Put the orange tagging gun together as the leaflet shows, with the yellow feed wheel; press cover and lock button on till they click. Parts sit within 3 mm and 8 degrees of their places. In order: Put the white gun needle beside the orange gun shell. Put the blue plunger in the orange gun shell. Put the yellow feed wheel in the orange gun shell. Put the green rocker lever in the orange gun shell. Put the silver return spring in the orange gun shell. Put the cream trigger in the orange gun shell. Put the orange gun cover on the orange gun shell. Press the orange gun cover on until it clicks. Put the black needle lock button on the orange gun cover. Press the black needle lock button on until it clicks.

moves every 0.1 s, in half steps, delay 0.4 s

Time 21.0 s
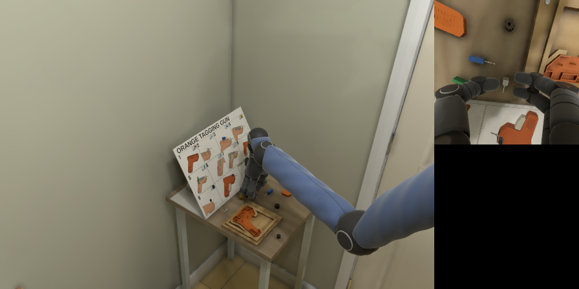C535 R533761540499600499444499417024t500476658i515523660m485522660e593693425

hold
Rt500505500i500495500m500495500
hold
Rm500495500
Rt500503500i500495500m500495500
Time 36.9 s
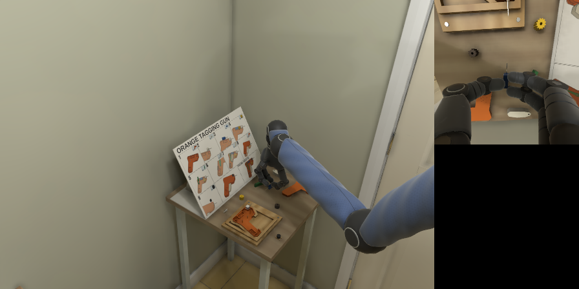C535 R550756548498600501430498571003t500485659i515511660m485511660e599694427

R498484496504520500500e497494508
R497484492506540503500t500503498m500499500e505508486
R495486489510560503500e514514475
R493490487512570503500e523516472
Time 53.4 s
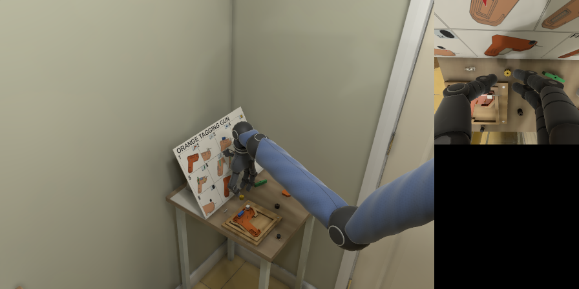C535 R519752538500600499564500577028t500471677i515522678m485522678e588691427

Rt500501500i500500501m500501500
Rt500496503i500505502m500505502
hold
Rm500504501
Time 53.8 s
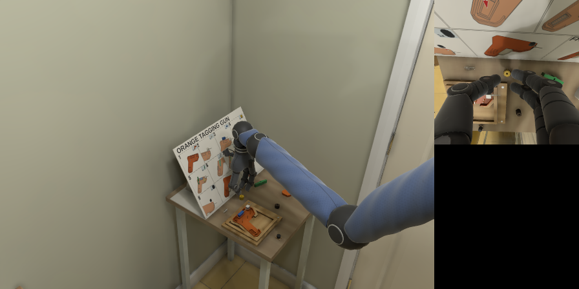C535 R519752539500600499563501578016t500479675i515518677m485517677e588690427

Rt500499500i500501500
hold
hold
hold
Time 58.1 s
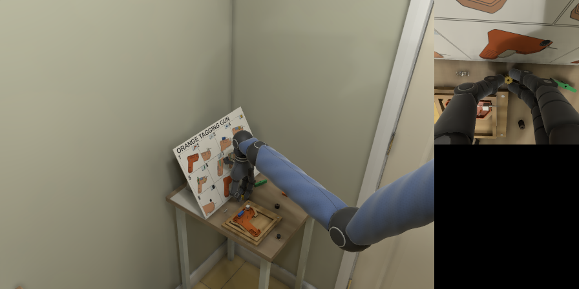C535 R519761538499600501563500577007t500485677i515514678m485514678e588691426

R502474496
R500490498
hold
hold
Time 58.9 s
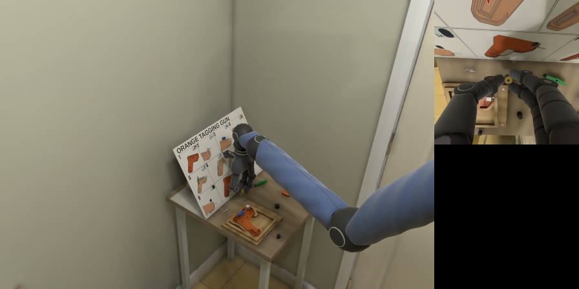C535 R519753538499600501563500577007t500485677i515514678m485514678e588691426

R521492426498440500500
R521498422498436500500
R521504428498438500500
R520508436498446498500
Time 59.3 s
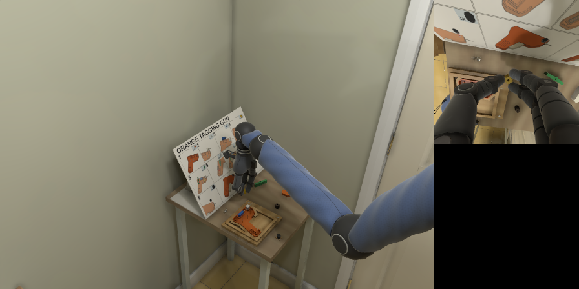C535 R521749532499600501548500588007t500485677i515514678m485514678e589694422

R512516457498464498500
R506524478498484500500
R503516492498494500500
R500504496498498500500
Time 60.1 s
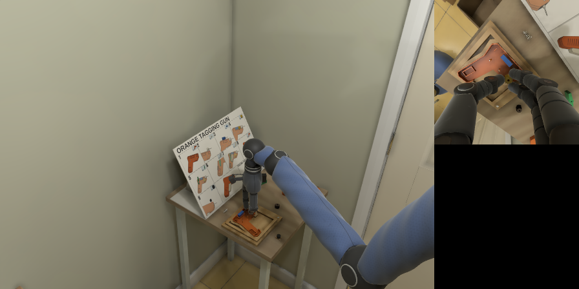C535 R527753512499600500492500600007t500485677i515514678m485514678e592702402

R500498498
R500500500
R502502498
R502504498
R500506498
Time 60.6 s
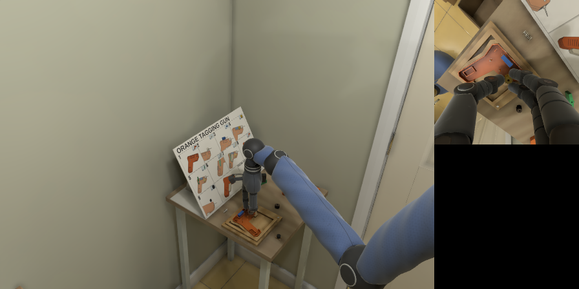C535 R526753512499600499492500600007t500485677i515514678m485514678e591702402

R500504498
hold
hold
hold
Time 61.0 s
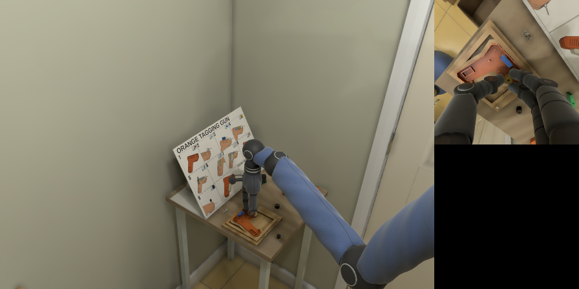C535 R526754512499600499492500600007t500485677i515514678m485514678e591702402

Rt500501500m500499500
Rt500500499i500499500m500499500
Rt500498500i500502500m500502500
Rt500497500i500503500m500503500
Rt500496500i500505500m500505500
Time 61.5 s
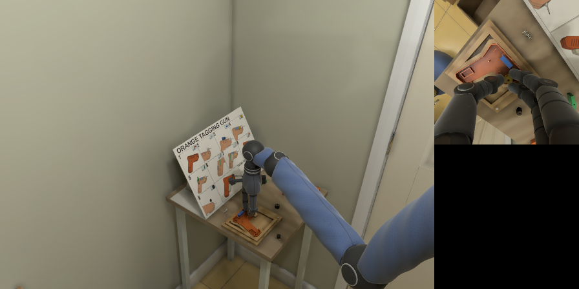C535 R526755512499600499492500600007t500485677i515514678m485514678e592702403

hold
Ri500502500m500502500
hold
hold
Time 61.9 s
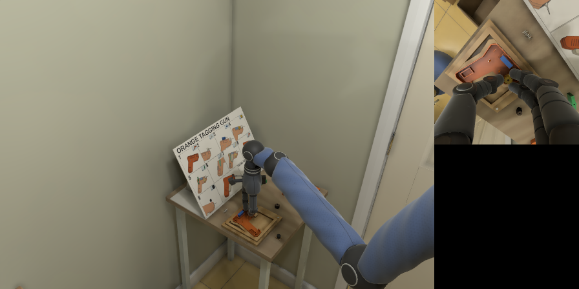C535 R526755512499600499492500600010t500483677i515515678m485515678e592702403

hold
R505480509500498500500t500499500i500501500m500501500
R510466523500494500500
R519468554502484500500t500499500
R529482579502478500500
R535488596500476500500
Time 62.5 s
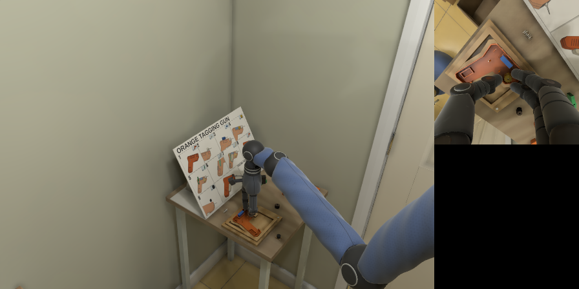C535 R526755512499600499492500600017t500480676i515519678m485519678e592702403

R535490600500474502500
R535492600502474502500
R533494595502474500500
R534496592502474500500
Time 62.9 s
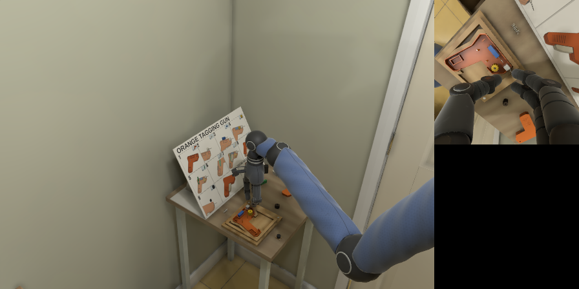C535 R529750521499600500484500599018t500479677i515519678m485519678e590698411

R532500587504476502500
R526502569504480502500e529452581
R520500546502486500500
R510498519
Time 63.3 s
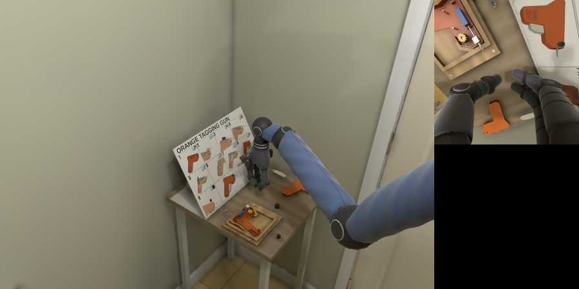C535 R537750546498600499462500593019t500479677i515520678m485520678e591690431

R504496502
hold
hold
R498512498
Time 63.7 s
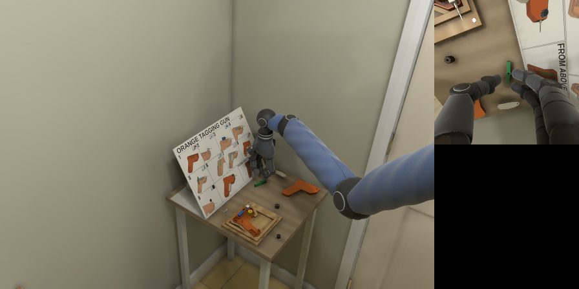C535 R541751561498600500450499586019t500479677i515520678m485520678e595680446

R496528498502498502500
R498532498
R500528496
R500520496
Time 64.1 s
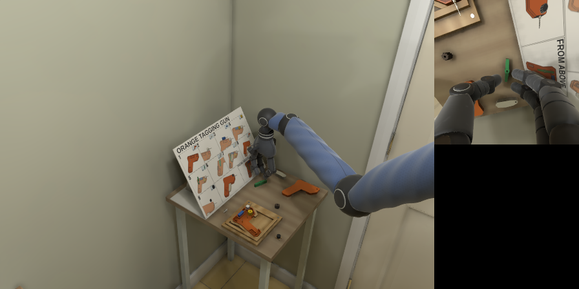C535 R542751562498600500449499586019t500479677i515520678m485520678e596680447

R500516496
R500506498
hold
R500496496
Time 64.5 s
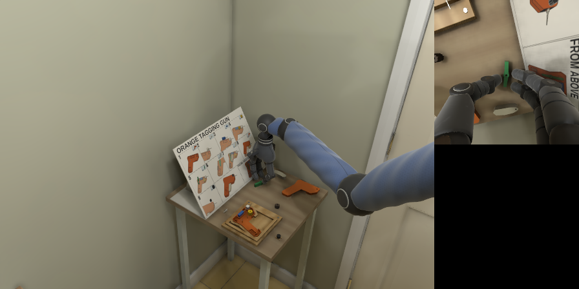C535 R542758562497600501448498585019t500479677i515520678m485520678e598680448

R500496496
hold
hold
hold
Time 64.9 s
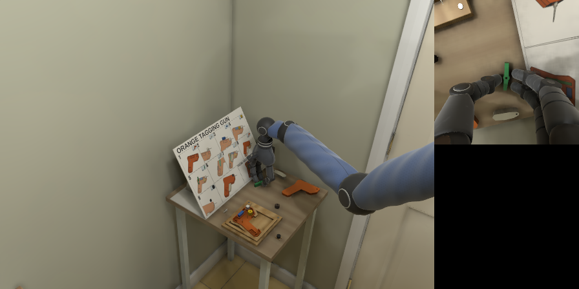C535 R541761562497600501448498585019t500479677i515520678m485520678e599680448

R498494496
hold
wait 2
Rt500505500i500494500m500494500
hold
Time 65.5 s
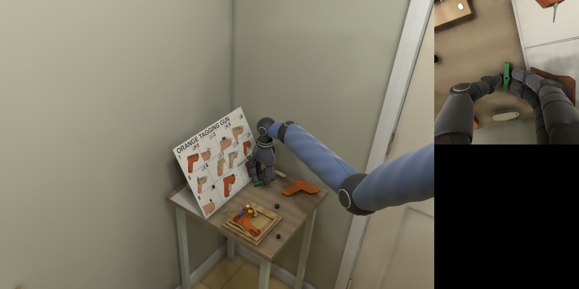C535 R541761562497600501448498585019t500479677i515520678m485520678e599680448

Rt500505500i500494500m500494500
Rt500505500i500494499m500494499
Rt500501500i500494500m500494500
Rt500502499i500498499m500498499
Ri500498499
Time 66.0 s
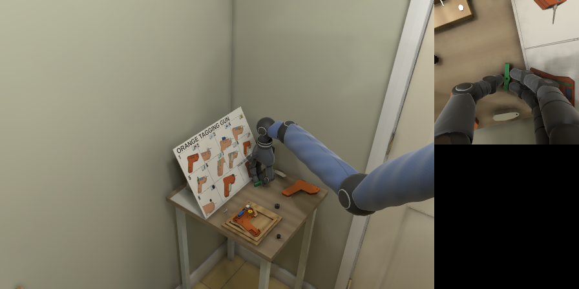C535 R541761562497600501448498585010t500483677i515515679m485515679e599680448

hold
Rt500503499
hold
R502488498
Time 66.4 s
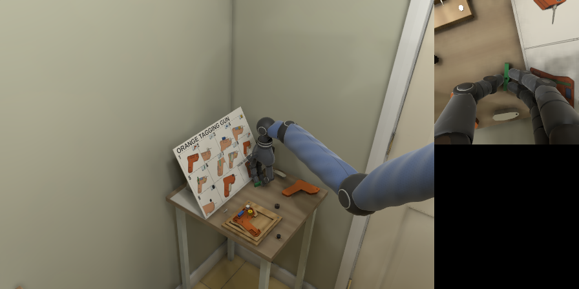C535 R541761562497600501448498585007t500483677i515513679m485512679e599680448

R500476498
R500466498
R500460496
R500466496
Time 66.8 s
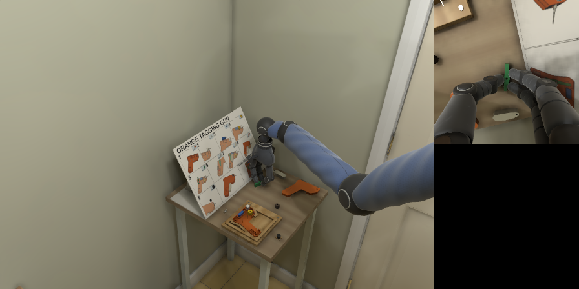C535 R541761562497600501448498585007t500484677i515513679m485513678e599680448

R500482498
hold
R502496498
hold
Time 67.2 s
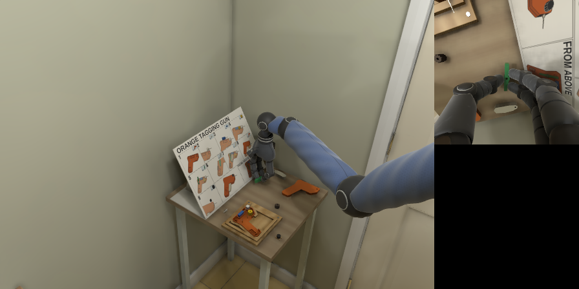C535 R541755562497600501448497585007t500484677i515513679m485513678e597681447

hold
R496480484500508500500
R487468465500518500500
R474472435500536500500
R466484412500552500500
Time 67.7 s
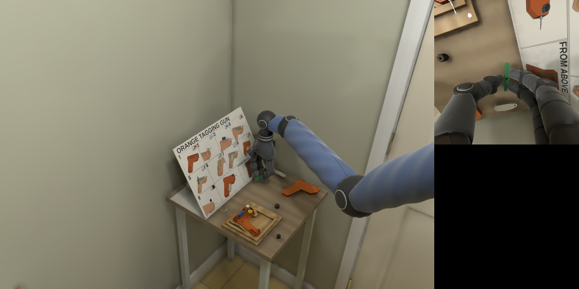C535 R541754562497600501448498585007t500484677i515513679m485513678e596681447

R461492400500558500500
R461496396498560500500
R461500396498560500500
R461500396498560500500
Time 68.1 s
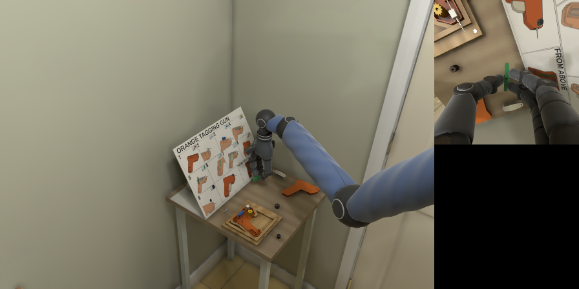C535 R539749555497600501461498592007t500484677i515513679m485513678e593686438

R461500396500562500500
R460502394500562500500e512528435
R461502398498558500500
R464502406498554500500
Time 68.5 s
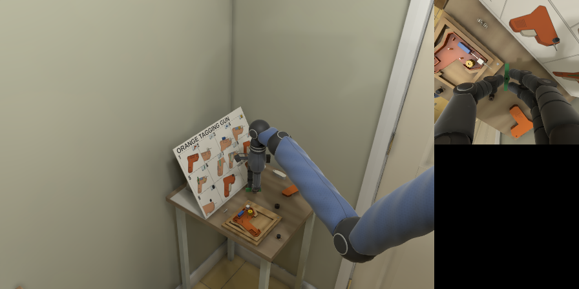C535 R531748534497600502505499600007t500484677i515513679m485513678e591696418

R476512434498540500500
R488518461500522502500
R496514482500510502500
hold
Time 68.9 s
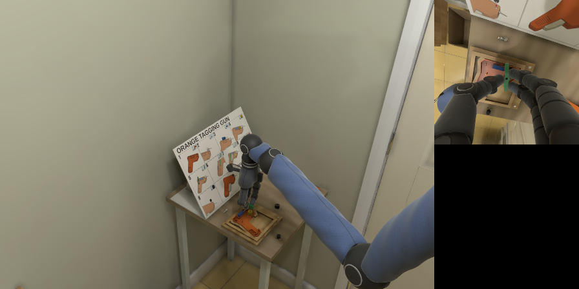C535 R522748511497600502549499587007t500484677i515513679m485513678e595702402

hold
hold
R502498498
R502502498
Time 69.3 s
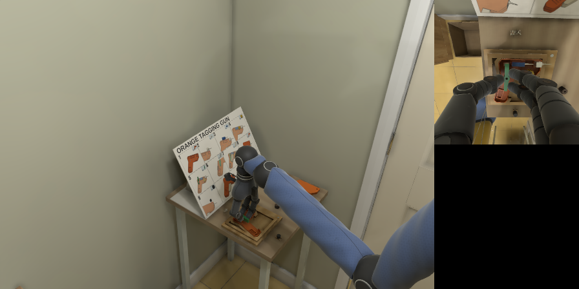C535 R519752501498600502566500575007t500484677i515513679m485513678e598705397

R502502498
R502502498
R502504498
R502506498
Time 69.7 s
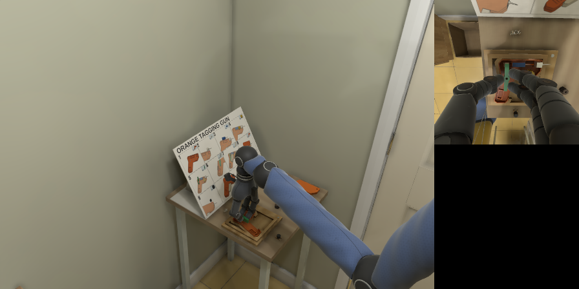C535 R519752502497600502566500575007t500484677i515513679m485513678e598705397

R500506498
R500504498
hold
hold
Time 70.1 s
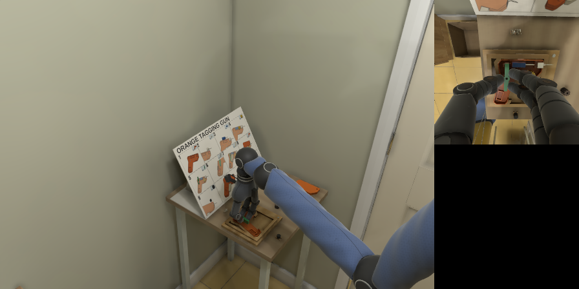C535 R519754502497600502566500575007t500484677i515513679m485513678e598705396

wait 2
R502498498
hold
R502498496
hold
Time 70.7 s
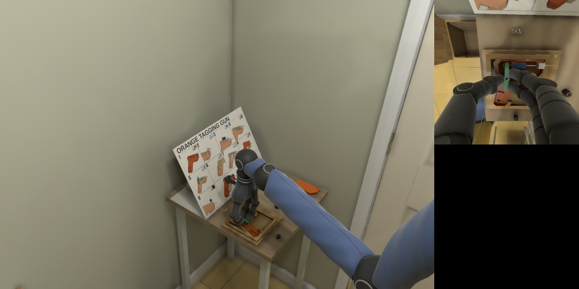C535 R519755502497600502566500575007t500484677i515513679m485513678e599705396

hold
hold
Rt500502499i500499499m500499500
Rt500500501i500499500m500499500
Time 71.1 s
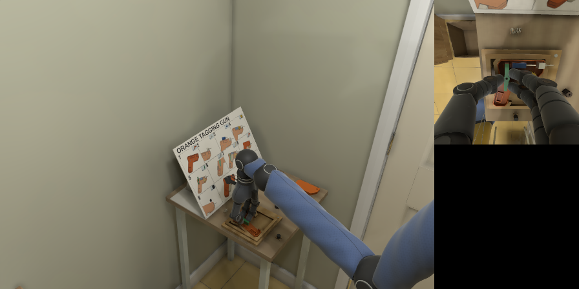C535 R519755501497600502566500575007t500484677i515513679m485513678e599705396

Rt500498500i500502500m500502500
Rt500497500i500503500m500503500
Rt500496500i500504500m500504500
Rt500498500i500504500m500504500
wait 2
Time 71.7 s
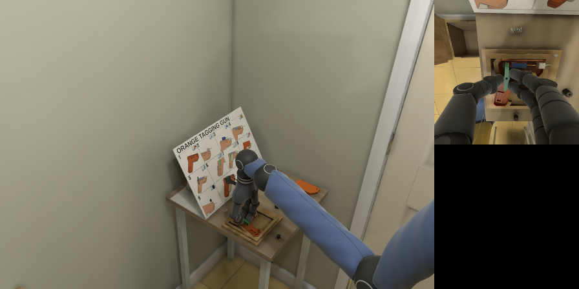C535 R519755501497600502566500575009t500483677i515514679m485513678e599705396

hold
Rt500501500
hold
hold
